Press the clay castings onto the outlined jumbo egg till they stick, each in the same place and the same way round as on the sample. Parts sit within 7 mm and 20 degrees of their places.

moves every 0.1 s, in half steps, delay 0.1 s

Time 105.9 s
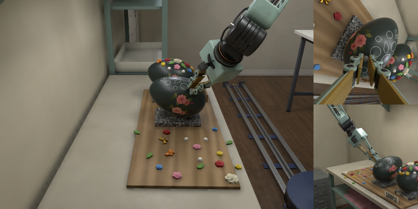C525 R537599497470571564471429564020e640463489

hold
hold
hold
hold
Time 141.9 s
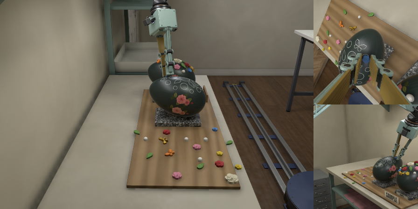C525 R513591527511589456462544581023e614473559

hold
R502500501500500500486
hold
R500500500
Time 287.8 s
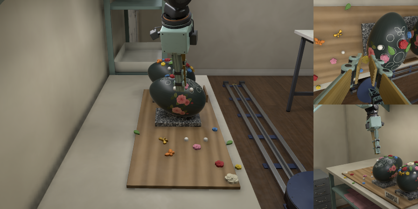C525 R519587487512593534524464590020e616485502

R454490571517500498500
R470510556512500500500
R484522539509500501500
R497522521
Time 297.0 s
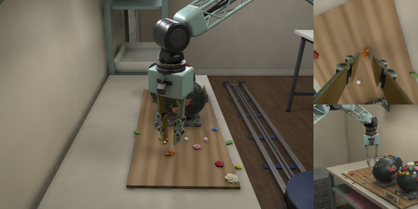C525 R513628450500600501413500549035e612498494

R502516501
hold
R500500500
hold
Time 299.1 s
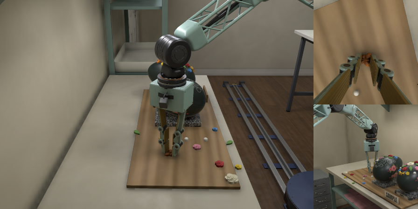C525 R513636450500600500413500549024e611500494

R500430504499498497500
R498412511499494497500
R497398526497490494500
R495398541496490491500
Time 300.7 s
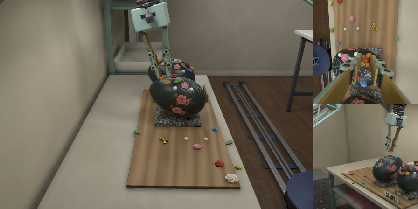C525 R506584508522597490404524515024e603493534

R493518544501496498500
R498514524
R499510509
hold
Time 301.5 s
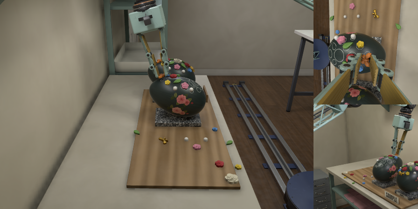C525 R506588516524597491404525513024e602495537

R503506499
R501504498
R500502500
R500502500
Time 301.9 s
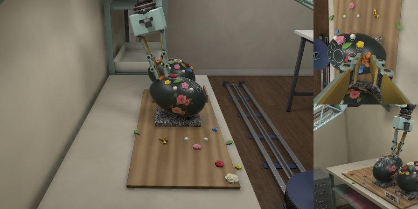C525 R506590516524597491404525513024e602494537

R500502500500502500500
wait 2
R500500500
R500498500500500500510
R500498500500500500503
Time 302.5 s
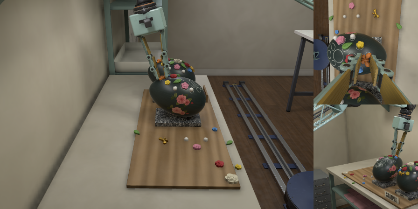C525 R506590516524597491404525513025e602494537

hold
hold
hold
hold
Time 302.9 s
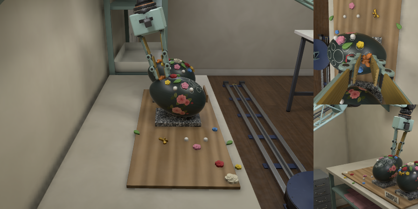C525 R506589516524597491404525513027e602494537

hold
R501498498
hold
R499496497
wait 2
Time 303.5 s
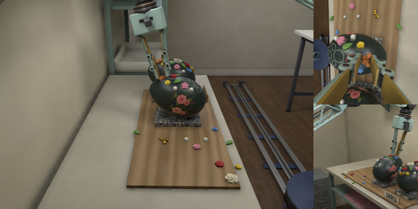C525 R506589516524597491404525513027e602494537

hold
hold
R500498500501500498497
hold
R500500500500500500500
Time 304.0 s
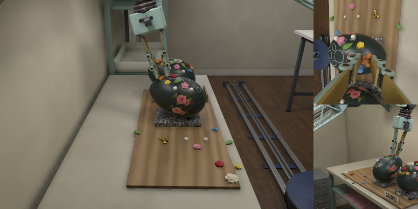C525 R506588516525597491404526514027e602495537

hold
hold
R500502500
hold
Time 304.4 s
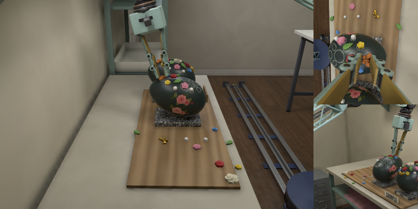C525 R506589516524597491404526514024e602495537

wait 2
R500502500
R500504500
hold
R503502499
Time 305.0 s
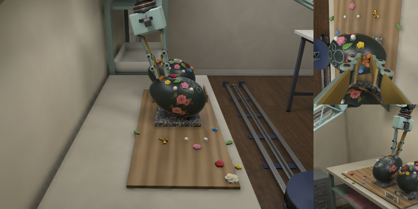C525 R506589516524597491404525514024e602495537

hold
hold
hold
hold
R500502500
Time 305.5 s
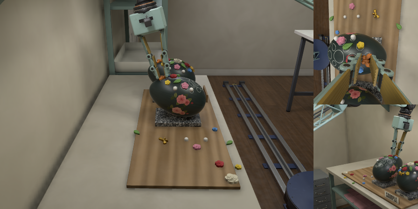C525 R506589516524597491404525514024e602494537

R500500500
hold
R500500500500500500504
hold
hold
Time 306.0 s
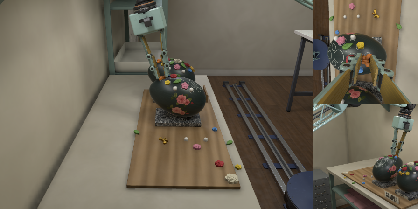C525 R506589516524597491404525514024e602494537

hold
R497500501
hold
hold
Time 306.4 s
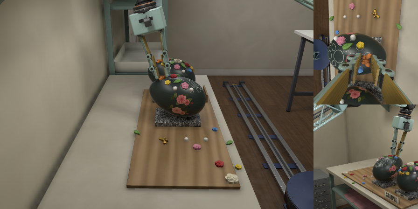C525 R506589516524597491404525514028e602495537

hold
hold
hold
R500488493
R501474482502504501497
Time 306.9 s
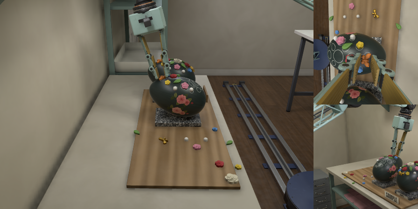C525 R505588516524597491404525514028e602495537

R509470452503510502500
R522474423507518504500
R536486403510524506500
R547498400509530508500
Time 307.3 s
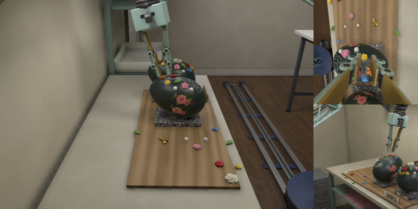C525 R510583501521598493406522527025e607487528

R547522412510534511500
R546546425510536511500
R542566436508536509500
R537576448506536510500
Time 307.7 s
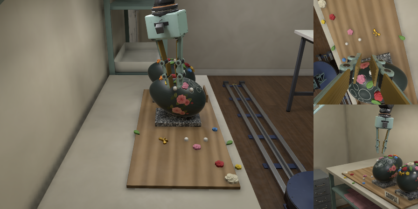C525 R520593484513599496415513552025e618475517

R532584456505536512500
R531590463505534512500
R526598467506532510500
R522596474504528509500
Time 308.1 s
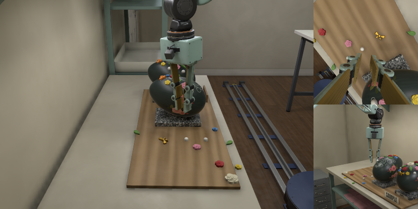C525 R526612475504600499431504573025e621473510

R514584480502520508500
R510570487501514505500
R505548496
R503532499499502502500
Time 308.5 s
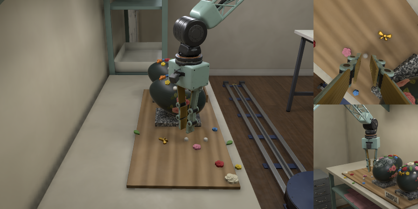C525 R529628472501600501440500580025e620477506

R500514500
hold
R500500500
hold
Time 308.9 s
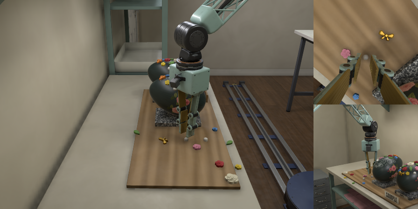C525 R529630472500600500440500580025e619478506

hold
hold
R500508500
R502520501
R500524500
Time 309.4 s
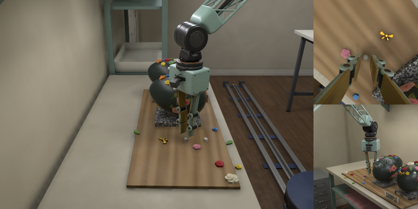C525 R529631472500600500440500580025e618479506

R500522500
R500514500
R500510500
hold
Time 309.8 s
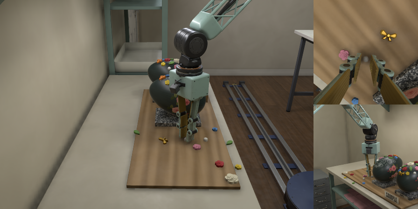C525 R529635472500600500440500580025e617481505

R500502500500500500485
hold
hold
hold
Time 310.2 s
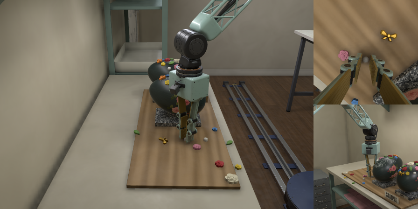C525 R529636472500600500440500580013e617481505

R500496500
R500482500
R500462500500500500496
R501438503
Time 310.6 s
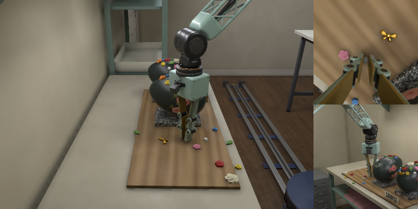C525 R529633472500600500440500580013e619479506

R500420504
R498406511
R497398517
R495398529497504498500
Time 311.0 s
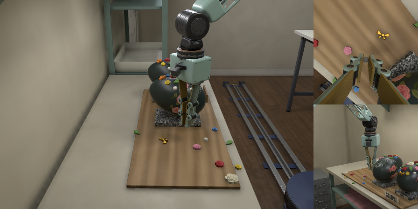C525 R529615474499600500440500580013e625468509

R493402540492506498500
R492412553481512496500
R492422562475518495500
R491436571471520495500
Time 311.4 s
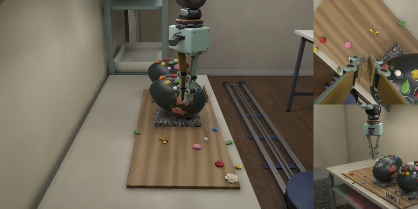C525 R527595483500600491446507584013e630458522

R491448571469520494500
R490462573468520491500
R490470573468520491500
R487480574469520489500
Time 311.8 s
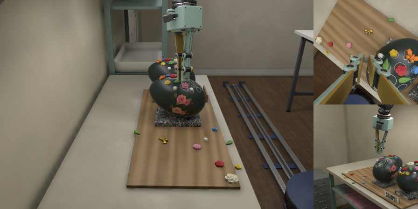C525 R525584498501595470460528587013e631453540

R489486575469520489500
R488494576470520487500
R490498577470518487500
R489504579470518487500
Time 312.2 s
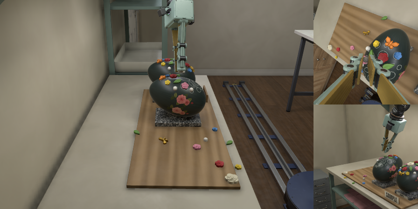C525 R523581514502586450476549584013e627457558

R487512583469516486500
R487524585470516485500
R487536583472514484500
R491544559478512490500
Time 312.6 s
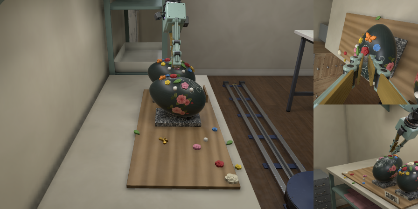C525 R521584532503573432491568573013e620467576

R493550533486508492500
R498540503493504496500
R500524488
R503510488
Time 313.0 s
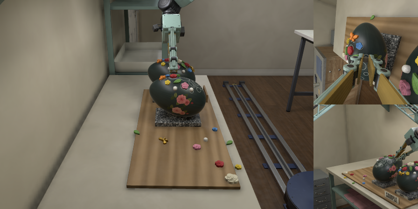C525 R519593538503565424498576565013e615475581

hold
hold
hold
R499506495
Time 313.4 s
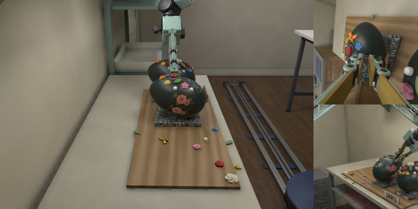C525 R520593537503566425498575566013e615474580

R500510488
R501512487
R501508491
R499504495
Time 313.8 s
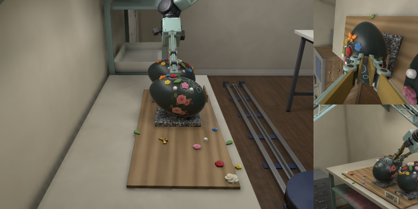C525 R520596535503566425498575566013e615475579

R500504496
hold
R501502498
hold
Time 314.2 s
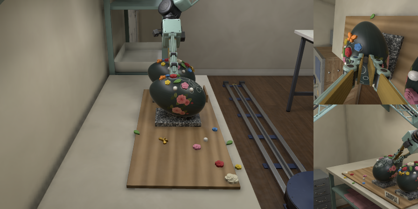C525 R520596534503566425498575566013e614475579

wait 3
R500500500500500500510
hold
R500498500
hold
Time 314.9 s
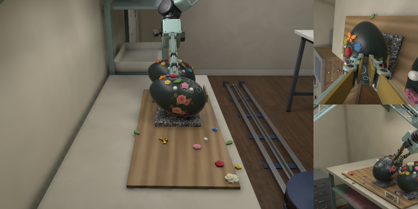C525 R520596534503566425498575566022e614475579

hold
R499500502500500500492
hold
hold
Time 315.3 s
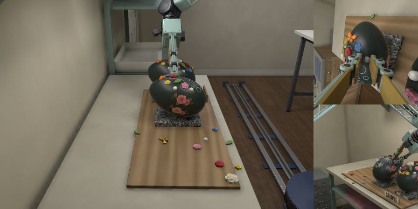C525 R520596534503566425498575566022e614475579

hold
hold
hold
hold
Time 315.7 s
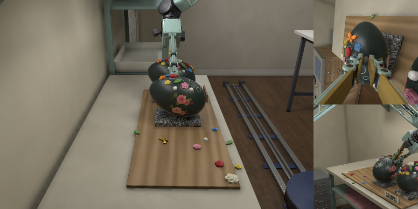C525 R520596534503566425498575566015e614475579

R500498500
R500496500
R499496502
R501496503
hold
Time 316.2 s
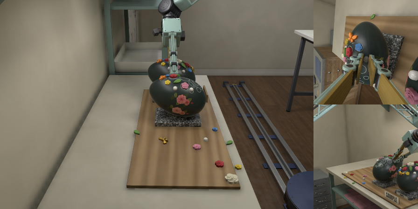C525 R519595534503566425498575566015e615475579

hold
R499500502
hold
hold
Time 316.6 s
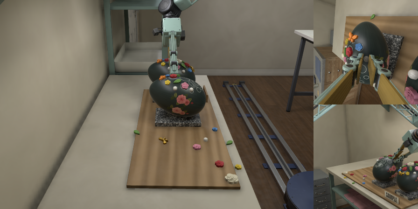C525 R520595535503566425498575566015e615475579

hold
R501498498
R499496497
R499498497
hold
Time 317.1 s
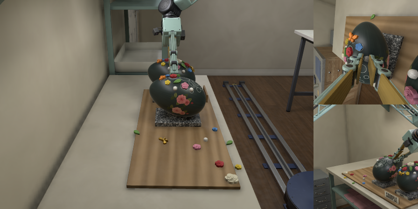C525 R520594535503566425498575566015e615475579

R500502496
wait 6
R501502498
hold
hold
R500502500498500499504
hold
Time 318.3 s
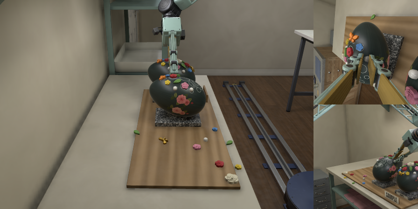C525 R520594534503566425498575566015e615475579

R500504500
R500504500
hold
hold
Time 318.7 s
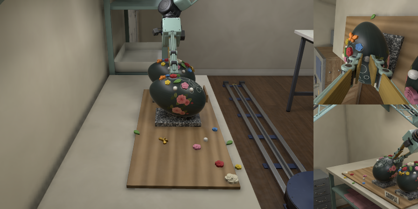C525 R520595535503566425498575566019e614475579

hold
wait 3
R501502503
hold
hold
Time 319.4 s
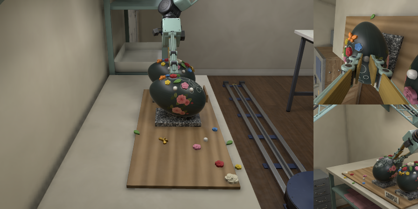C525 R520595535503566425498575566019e614475580

hold
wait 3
R499486513
R500472523503500499506
R509452508508502498500
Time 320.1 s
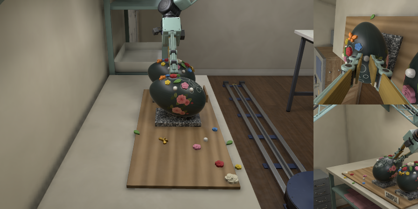C525 R520592538503566425499575566019e616474581

R521444473514504496500
R531446435524506495500
R534456413532508493500
R537472401537510492500
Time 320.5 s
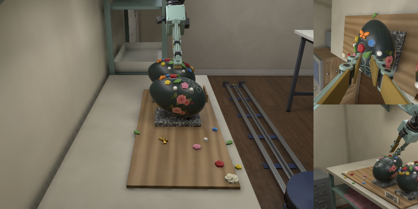C525 R525582526502576436505564576025e626459569

R536484406537512492500
R533498411536512493500
R531506414537512496500
R530518416537512496500
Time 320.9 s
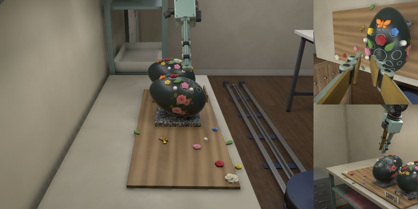C525 R532581507501591458516541590025e635448548

R532526417537512496500
R531540419537512496500
R530552420536514498500
R528568424532514500500
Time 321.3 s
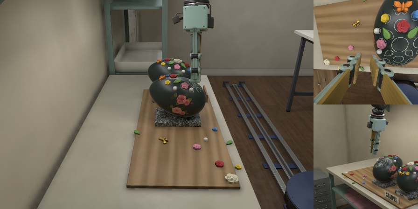C525 R539589489501599483526516595025e638448528

R529580431530512501500
R526588439521508500500
R522594450512504500500
R518596464504502500500
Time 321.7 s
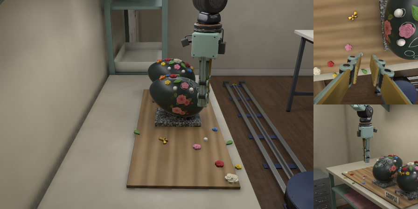C525 R544607476501600500532500595025e635456511

R513594473
R512584484
R507568492
R504548498
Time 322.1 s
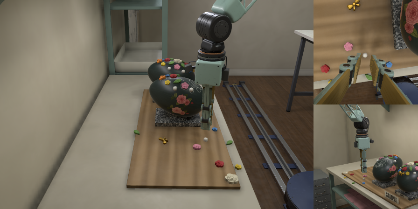C525 R547626472501600501532499595025e629465505

R501530498
R500516500
hold
hold
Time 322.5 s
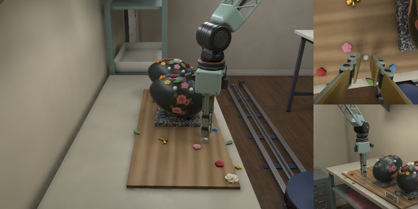C525 R547630471500600500532500595025e628467505

hold
R500508500
R500518500
R500524500
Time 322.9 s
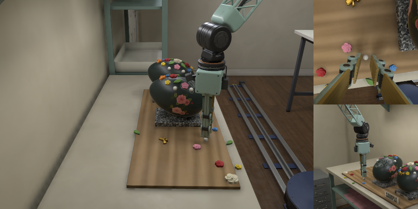C525 R547632471500600500532500595025e627468505

R500522500
R500516500
R498512499
hold
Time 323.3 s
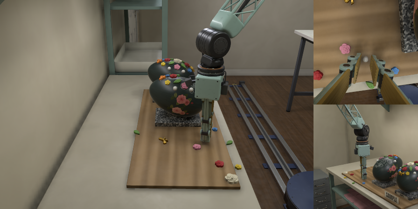C525 R547635471500600500532500595025e626470504

hold
R502500501500500500485
hold
R500500500
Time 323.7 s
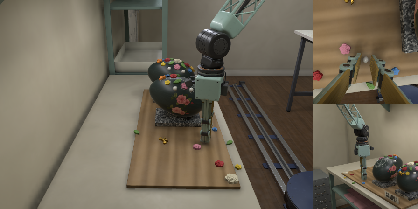C525 R547636471500600500532500595019e626470504

hold
R500496500
R500482500
R500462500500500500496
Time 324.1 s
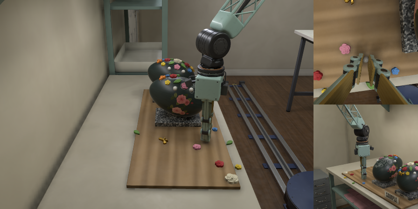C525 R547634471500600500532500595013e626469504

R502434501
R505414507
R509402521
R508402537500500500500
